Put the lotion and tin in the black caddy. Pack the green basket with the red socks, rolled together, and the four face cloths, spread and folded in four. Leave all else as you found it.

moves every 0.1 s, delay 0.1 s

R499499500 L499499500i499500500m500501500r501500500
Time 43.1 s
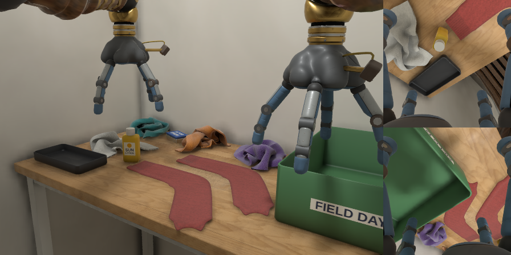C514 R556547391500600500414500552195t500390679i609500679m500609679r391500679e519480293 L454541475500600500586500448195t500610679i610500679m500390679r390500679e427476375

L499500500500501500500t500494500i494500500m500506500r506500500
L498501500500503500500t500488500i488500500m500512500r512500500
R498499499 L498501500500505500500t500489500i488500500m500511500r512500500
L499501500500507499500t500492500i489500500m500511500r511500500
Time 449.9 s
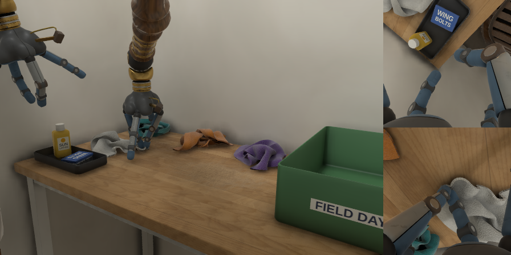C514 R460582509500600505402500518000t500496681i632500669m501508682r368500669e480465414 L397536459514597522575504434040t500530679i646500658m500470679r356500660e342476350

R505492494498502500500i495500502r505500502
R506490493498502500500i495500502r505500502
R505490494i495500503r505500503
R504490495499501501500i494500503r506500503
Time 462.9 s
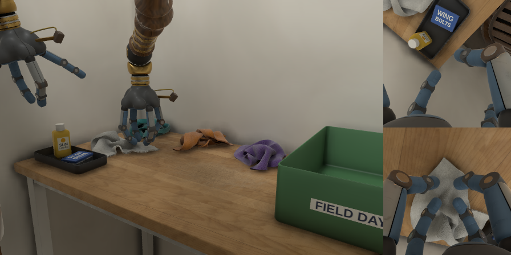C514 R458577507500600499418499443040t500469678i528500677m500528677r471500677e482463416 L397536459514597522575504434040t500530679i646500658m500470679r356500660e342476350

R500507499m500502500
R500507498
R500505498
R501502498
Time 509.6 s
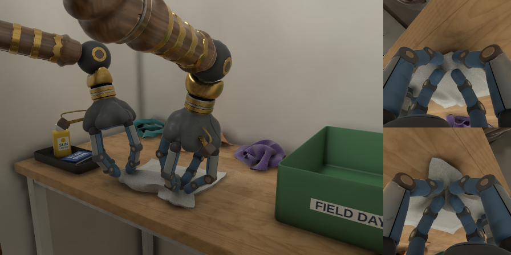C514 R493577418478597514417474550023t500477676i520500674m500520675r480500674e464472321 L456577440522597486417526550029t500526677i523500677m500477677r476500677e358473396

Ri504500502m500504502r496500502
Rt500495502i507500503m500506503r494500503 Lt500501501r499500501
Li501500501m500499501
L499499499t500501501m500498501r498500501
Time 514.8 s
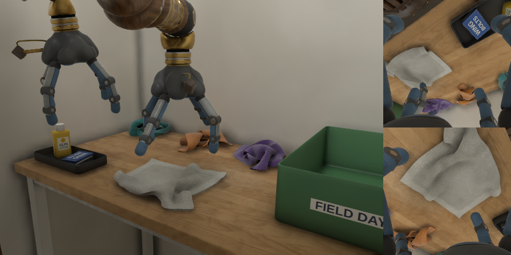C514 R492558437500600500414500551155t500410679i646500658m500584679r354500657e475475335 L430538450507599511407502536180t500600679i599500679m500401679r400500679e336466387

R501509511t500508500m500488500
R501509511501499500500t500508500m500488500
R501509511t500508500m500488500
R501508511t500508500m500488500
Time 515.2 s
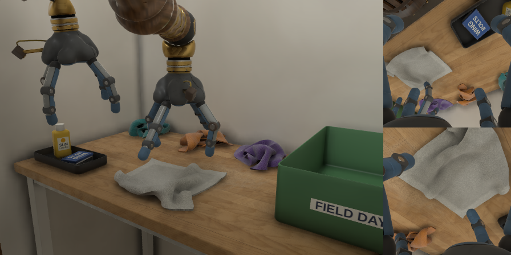C514 R492562442500600500414500550133t500419679i646500658m500572679r354500657e478475341 L430538450507599511407502536180t500600679i599500679m500401679r400500679e336466387

R501508511500499500500t500508500m500488500
R501509511t500510500m500488500
R501509511t500512500m500495500
R502509510t500512500m500494500
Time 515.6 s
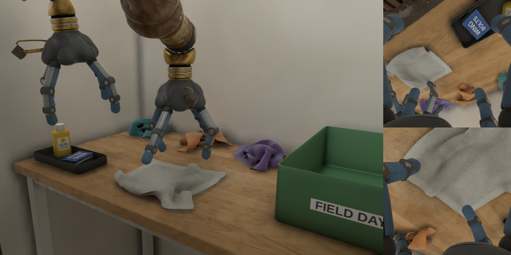C514 R492567449501600500413501549104t500431679i646500658m500555679r354500657e482475347 L430538450507599511407502536180t500600679i599500679m500401679r400500679e336466387

R501510508501499501500t500512500
R501511506t500501499m500497499
R502512506t500507498i498500502m500488497r503500503
R502513505t500504500i500500499m500499500r501500500
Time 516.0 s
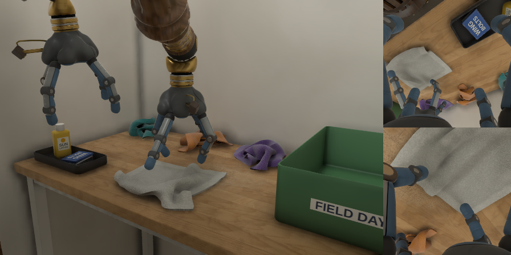C514 R493572453500600500412500548086t500445679i646500658m500550679r354500657e486474353 L430538450507599511407502536180t500600679i599500679m500401679r400500679e336466387

R502514503t500503501m500502501
R502513502i501500499m500504501r499500499
R502511501t500502500m500503500r497500497
R502509501i503500497r497500497
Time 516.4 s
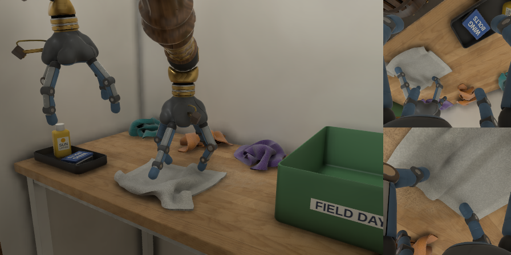C514 R494579455500600500412500548081t500448679i642500661m500548679r359500662e488473357 L430538450507599511407502536180t500600679i599500679m500401679r400500679e336466387

R501506501i504500496m500501500r495500496
R500503500i504500496r497500497
R500501499
Rr495500496
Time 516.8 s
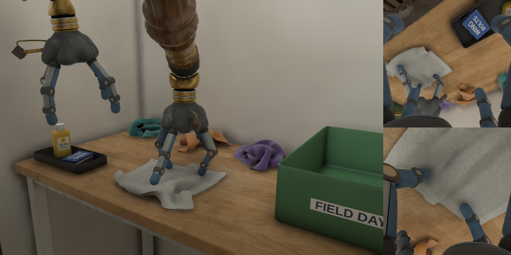C514 R494582456500600500412500548080t500450679i642500661m500550679r358500661e489473359 L430538450507599511407502536180t500600679i599500679m500401679r400500679e336466387

Rr495500496
Rt500499500m500502500
R501500500t500492500m500509500r497500497
R501500502t500485500m500516500
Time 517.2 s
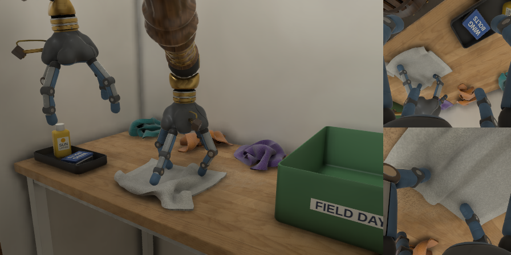C514 R494582456500600501412500548080t500450679i642500661m500550679r355500659e489473359 L430538450507599511407502536180t500600679i599500679m500401679r400500679e336466387

R502499503t500478500m500523500
R503499504t500479499m500522499
R504499506t500485499m500518499
R505499507t500491499i504500497m500510499
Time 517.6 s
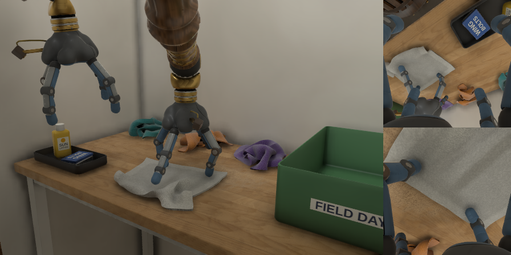C514 R495582457500600500412500548123t500428679i642500661m500570678r354500657e490472361 L430538450507599511407502536180t500600679i599500679m500401679r400500679e336466387

R505499507t500507500i503500498m500490500r501500501
R505500507t500520500i499500501m500472499r507500506
R505499507t500529497i494500505m500461494
R505499507t500525496i490500508m500466493r508500506
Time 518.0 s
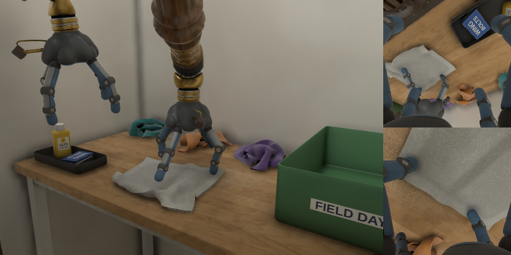C514 R497582461500600500412500548117t500430678i645500659m500567678r356500659e492471365 L430538450507599511407502536180t500600679i599500679m500401679r400500679e336466387

R504499507t500516497i491500507m500481496r508500506
R504499507t500490503i507500494m500518505r493500494
R505499507t500480504m500529507
R505499507t500479503m500529505
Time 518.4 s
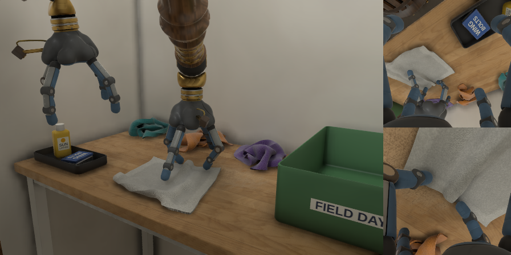C514 R499582465500600501412500548070t500451676i637500665m500541674r363500665e494470369 L430538450507599511407502536180t500600679i599500679m500401679r400500679e336466387

R504499507t500488501
R504499507t500493500m500510500
R505500506t500497500m500506499
R505499506
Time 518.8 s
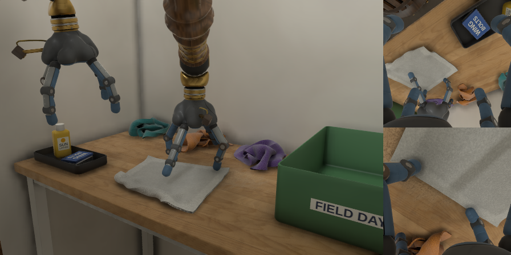C514 R501582468500600500412500548118t500431679i646500658m500568679r354500658e496468373 L430538450507599511407502536180t500600679i599500679m500401679r400500679e336466387

R503499504m500503500
R502499503m500500501
Rm500498500
hold
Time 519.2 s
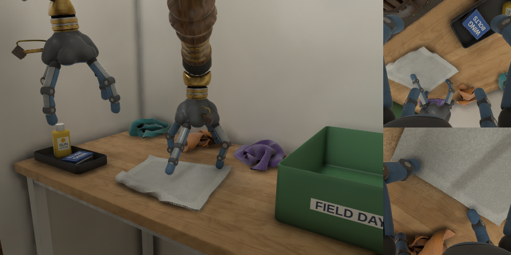C514 R503582471500600500412500548123t500429679i646500658m500572679r354500658e497467376 L430538450507599511407502536180t500600679i599500679m500401679r400500679e336466387

R500500499m500498500
Rt500501500
hold
R499496499t500507500m500493500 L499499499
R498493498t500512500m500488500 L497499499e495498502
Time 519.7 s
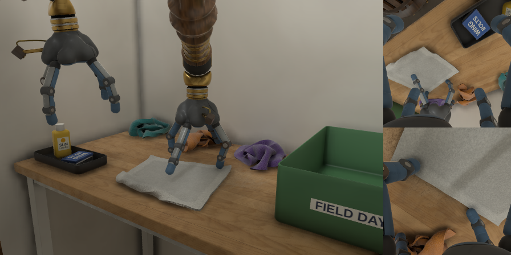C514 R503582471500600501412500548121t500429679i646500658m500570679r354500658e497467377 L430538450507599511407502536180t500600679i599500679m500401679r400500679e336466387

R496489496t500512500m500488500 L494498499501500499500
R494484495500499500500t500512500m500488500 L492497500
R491483494500498500500t500512500m500488500 L491496500
R488485493500498500500t500512500m500488500 L490496499501500500500
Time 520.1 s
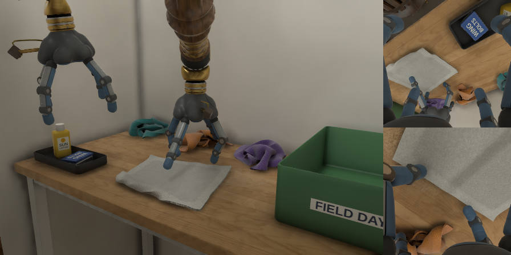C514 R501577470500600501412499548094t500444679i646500658m500557679r354500658e496468373 L427538450508599512407503537180t500600679i599500679m500401679r400500679e333464387

R484489491500498500500t500512500m500488500 L490496499
R482492491500497500500t500512500m500488500 L490496500501500499500
R480494489499497500500t500512500m500488500 L490496500
R479495490500497500500t500502499m500497499 L489496499501500500500
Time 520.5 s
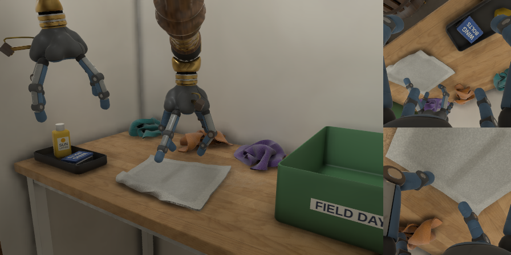C514 R495572467500600501410499545063t500460679i646500658m500542679r354500658e492470367 L423536451509599513407503537180t500600679i599500679m500401679r400500679e329462385

R479496489500497500500t500510496i498500502m500484494r504500504 L490496499
R479495489500496500500t500503500i500500499m500497500r499500500 L490496500501500499500
R479495488500496500500m500498502 L490496500
R479496489500497500500t500499501i501500499m500501501r499500499 L489496499501500500500
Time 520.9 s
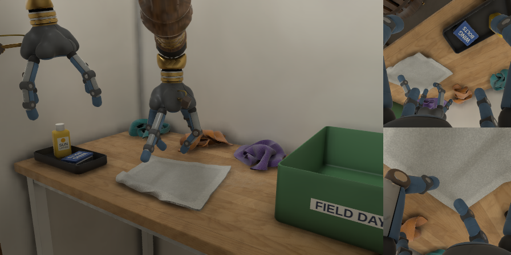C514 R485570462500600501408500540041t500470677i645500659m500530676r355500659e488472361 L418534451509599514407503537180t500600679i599500679m500401679r400500679e325460383

R479498489500497500500t500510495i500500499m500485493r502500502 L489496499501500500500
R480500490t500501500i504500496m500499500r499500499 L490496500501500499500
R481503491500499500500t500503499i502500498m500494498r501500500 L491496500
R481507491t500494503i506500495m500508504r500500499 L490496499501500500500
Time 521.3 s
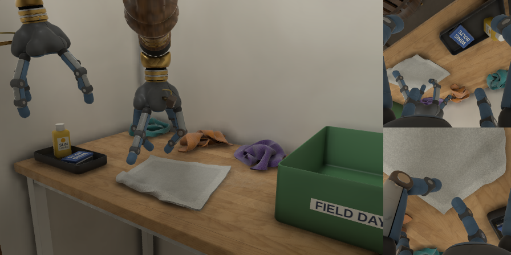C514 R476569458500600501407500536031t500474676i640500663m500524675r356500660e485473357 L413533451510598516407504537180t500600679i599500679m500401679r400500679e321457381

R482510492t500496502m500505503r496500496 L490496499
R485510493i505500496r497500497 L491496499501500500500
R488507495i503500497m500502501r494500495 L493497499
R491505496r497500497 L495498499501500499500
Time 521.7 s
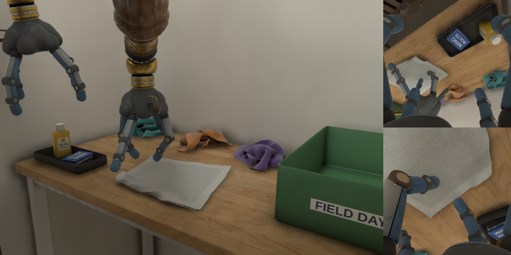C514 R468573455501600501407500536043t500469679i645500659m500531679r359500662e484473356 L409531451510598517407504537180t500600679i599500679m500401679r400500679e317454379

R495503497r495500496
Rr497500497 L499499499
hold
hold
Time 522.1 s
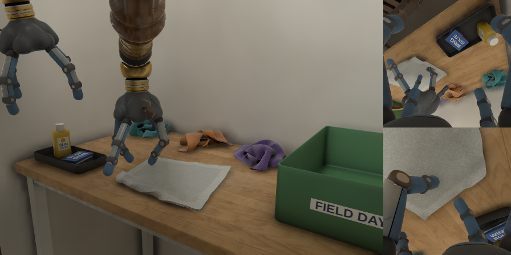C514 R465575454500600501407500535044t500468679i646500657m500532679r355500659e483473356 L407531452511598517407504537180t500600679i599500679m500401679r400500679e316453378

R500501499
R500503499
R500505499
R501506499
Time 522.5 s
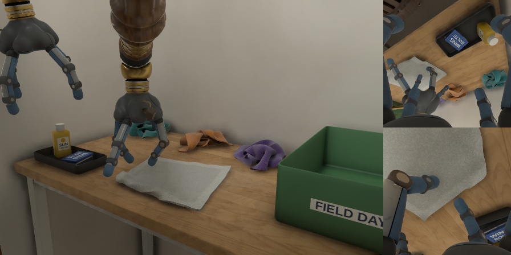C514 R465576454500600501407500536044t500468679i646500657m500532679r354500658e483473356 L407531452511598517407504537180t500600679i599500679m500401679r400500679e316453378

R501508498
R500509498
R500508499
R500507499
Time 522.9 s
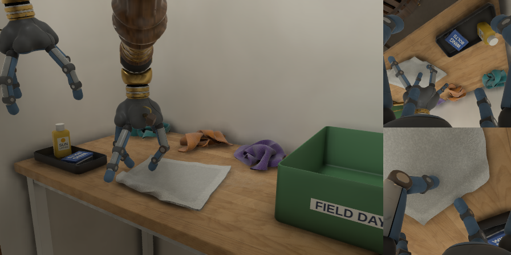C514 R465579454500600501407500536044t500468679i646500657m500532679r354500658e484473358 L407531452511598517407504537180t500600679i599500679m500401679r400500679e316453378

R500505499
R500503499
R500501499
hold
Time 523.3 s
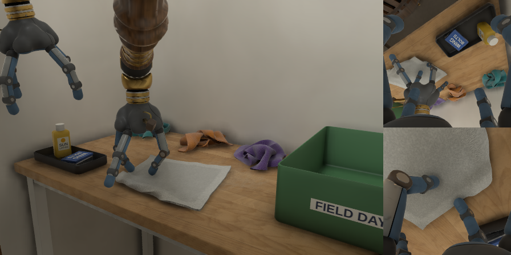C514 R465582454500600501407500536043t500468679i646500657m500531679r354500658e484473359 L407531452511598517407504537180t500600679i599500679m500401679r400500679e316453378

hold
R501500498t500505500m500495500
R502500498
R503500498t500505500m500495500
R503500498t500505500m500495500
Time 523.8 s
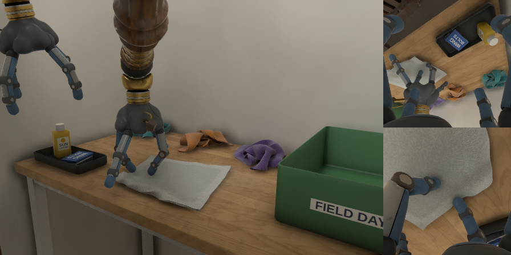C514 R465582454500600501407500536035t500472679i646500657m500527679r354500658e484473359 L407531452511598517407504537180t500600679i599500679m500401679r400500679e316453378

R502500498t500505500m500495500
R502500498t500505500m500495500
R502500498t500505500m500495500
R502500498t500505500m500495500
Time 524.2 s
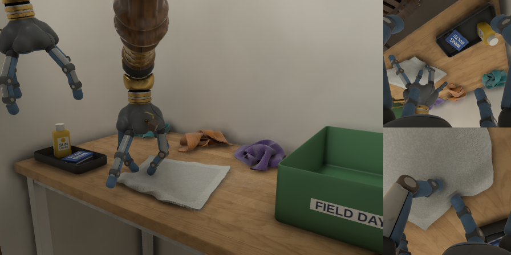C514 R466582454500600501407500535024t500478679i646500657m500522679r354500658e484473358 L407531452511598517407504537180t500600679i599500679m500401679r400500679e316453378

R503500498t500505500m500495500
Rt500505500m500495500
R502500498t500506500m500495500
R502500498t500506500m500495500
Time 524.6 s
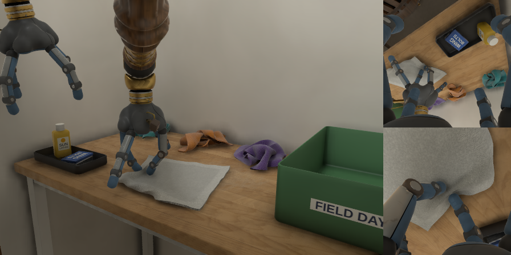C514 R467582453500600501407500536012t500484679i646500657m500516679r354500658e484473358 L407531452511598517407504537180t500600679i599500679m500401679r400500679e316453378

R503501498t500506500m500494500
Rt500506499m500494499
Rt500507499
R501501498t500507500m500498499
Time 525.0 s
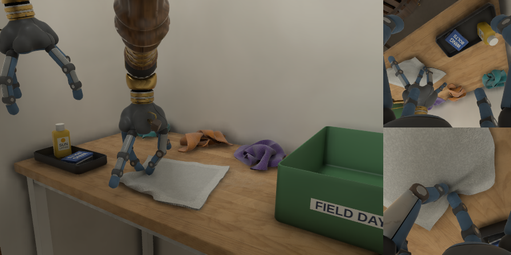C514 R468582453500600501407500536004t500490680i646500657m500513680r354500658e484473357 L407531452511598517407504537180t500600679i599500679m500401679r400500679e316453378

Rt500505497i499500501m500493496r501500501
Rt500509494i494500505m500486493r505500504
Rt500510493i493500506m500482491r508500506
Ri492500506r508500506
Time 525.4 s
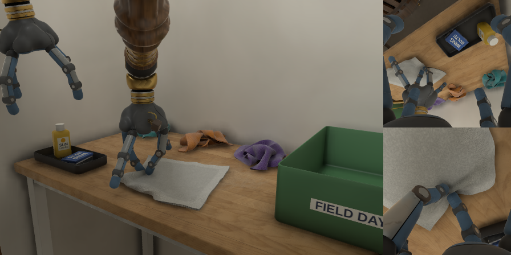C514 R468582453500600501407500536002t500491680i643500660m500513680r357500660e484473357 L407531452511598517407504537180t500600679i599500679m500401679r400500679e316453378

Ri492500506r508500506
Ri492500506r508500506
Ri492500505r508500505
R501499497500499501500i492500505r508500505
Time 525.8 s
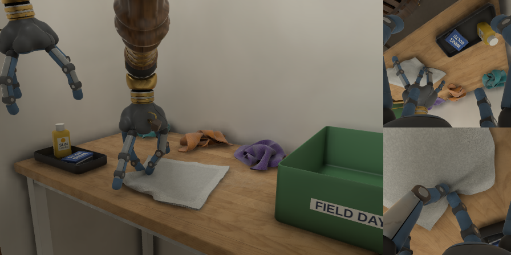C514 R468582453500600501407500536002t500491681i633500667m500512680r367500668e484473357 L407531452511598517407504537180t500600679i599500679m500401679r400500679e316453378

R502496497i492500505r508500505
R502493498501500502500i492500505r508500505
R502490499502500504500i491500505r509500504
R503489498502500504500i493500504r508500504
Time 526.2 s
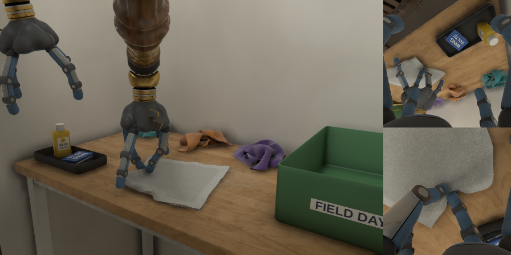C514 R468580453497600502406497535001t500491680i623500673m500512680r377500674e484473355 L407531452511598517407504537180t500600679i599500679m500401679r400500679e316453378

R505488497501500504500i495500502r506500503
R505488496501500505500i497500501
R507489497502500505500i497500501
R508490496502500505500
